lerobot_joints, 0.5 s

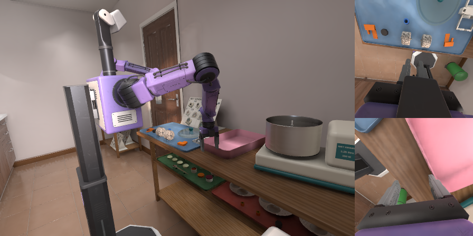R joints 115 42 35 107 84 58 -32, 471 -244 71, 1 0 -100, 93 -36 1, 75. L joints 156 47 25 114 -31 -84 60, 451 275 295, 1 0 -100, -1 -100 0, 20. Torso joints 801. Base. Camera -183 -934 463, 54 82 -22, 83 -56 -7
{"right_j1.pos": 115.3, "right_j2.pos": 42.2, "right_j3.pos": 34.8, "right_j4.pos": 106.8, "right_j5.pos": 84.0, "right_j6.pos": 57.9, "right_j7.pos": -32.2, "right_grip.pos": 80, "left_j1.pos": 156.4, "left_j2.pos": 46.7, "left_j3.pos": 25.5, "left_j4.pos": 114.3, "left_j5.pos": -31.0, "left_j6.pos": -83.9, "left_j7.pos": 60.4, "left_grip.pos": 21, "t1.pos": 801.0, "forward.pos": 0.0, "left.pos": 0.0, "turn_left.pos": 0.0}

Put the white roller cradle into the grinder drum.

{"right_j1.pos": 115.3, "right_j2.pos": 42.2, "right_j3.pos": 34.8, "right_j4.pos": 106.8, "right_j5.pos": 84.0, "right_j6.pos": 57.8, "right_j7.pos": -32.2, "right_grip.pos": 80, "left_j1.pos": 156.4, "left_j2.pos": 46.7, "left_j3.pos": 25.5, "left_j4.pos": 114.2, "left_j5.pos": -31.0, "left_j6.pos": -83.9, "left_j7.pos": 60.4, "left_grip.pos": 21, "t1.pos": 801.0, "forward.pos": 8.1, "left.pos": 0.1, "turn_left.pos": 1.9}
